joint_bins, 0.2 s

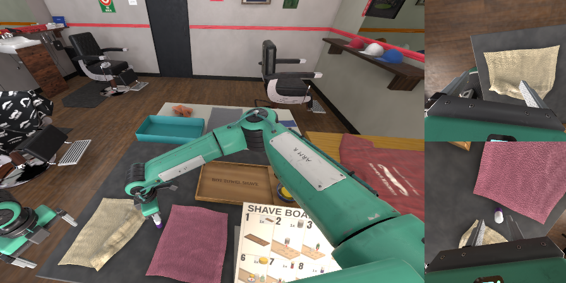R joints 87 -4 -109 91 -95 72 -8, 453 148 100, 2 -2 -100, -97 -26 -1, 47. L joints 94 89 -114 126 78 -74 97, 388 441 137, 0 -1 -100, 85 -53 0, 110. Torso joints 699. Base. Head -9 41. Camera 138 -10 698, 74 -13 -66, -16 -99 0

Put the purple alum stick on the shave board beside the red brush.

124 123 125 125 125 126 132 108 128 128 128 128 128 128 128 255 128 128 128 128 128 128
